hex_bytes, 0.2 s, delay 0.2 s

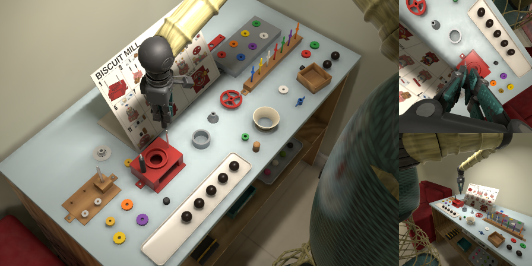R -100 1036 772, 0 100 0, -19 0 -98, 9. Base. Camera 2062, 0 83 56, 100 0 0

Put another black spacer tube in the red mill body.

8017F982F800800800FFF800800800
